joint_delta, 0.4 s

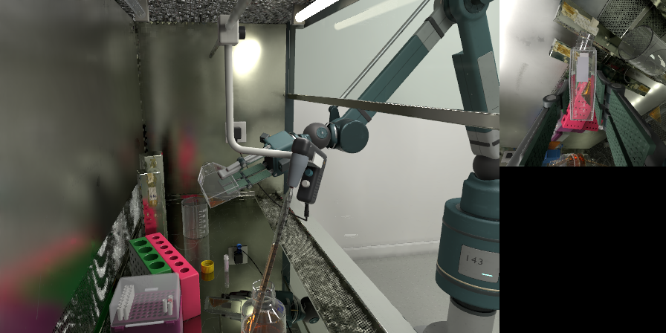R joints 39 24 137 23 21 -142, 834 -599 202, 81 -48 -33, -48 -24 -84, 39. Torso joints 13. Camera 1542 -11 458, -79 -57 -23, -59 81 -1

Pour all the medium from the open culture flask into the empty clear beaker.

R520530501596509419494
